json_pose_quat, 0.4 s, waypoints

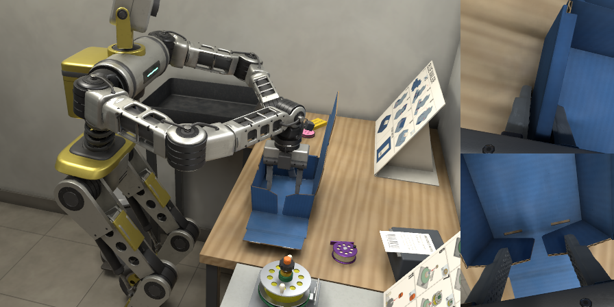R 514 -117 91, 1 0 -100, 100 3 1, 63. L 517 88 21, 33 1 -94, 2 -100 0, 15. Base. Camera 625 -1218 775, -20 86 -47, 97 24 3
{"right": {"position": [0.514, -0.117, 0.091], "rotation": [0.002, 0.697, 0.717, 0.002], "gripper": 0.063}, "left": {"position": [0.517, 0.088, 0.021], "rotation": [0.002, -0.986, -0.009, -0.168], "gripper": 0.015}, "base": [0.000, 0.000, 0.000]}

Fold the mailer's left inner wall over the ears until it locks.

{"right": {"position": [0.516, -0.124, 0.095], "rotation": [0.002, 0.700, 0.714, 0.001], "gripper": 0.087}, "left": {"position": [0.518, 0.090, 0.006], "rotation": [0.006, -0.984, -0.010, -0.175]}}
